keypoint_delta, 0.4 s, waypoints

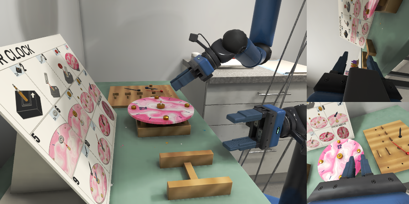R 76 200 684, -79 62 -2, -2 1 100, 20. L 182 237 431, -94 0 -33, 0 100 0, 60. Base. Camera 1157, 0 36 93, 100 -1 0

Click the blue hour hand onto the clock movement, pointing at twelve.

R457506542501499589537498581 L501500500 B500500500
